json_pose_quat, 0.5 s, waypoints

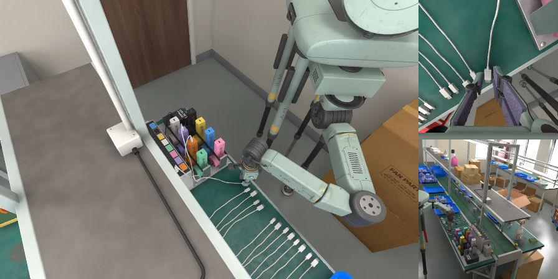R 414 -301 41, 0 0 -100, -100 -9 0, 20. Base. Camera 831 -431 928, -57 -4 -82, -8 100 0
{"arm": {"position": [0.414, -0.301, 0.041], "rotation": [0.001, 0.737, -0.676, -0.002], "gripper": 0.020}, "base": [0.000, 0.000, 0.000]}

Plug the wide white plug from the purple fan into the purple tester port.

{"arm": {"position": [0.415, -0.309, 0.018], "rotation": [0.002, 0.737, -0.675, 0.001]}}
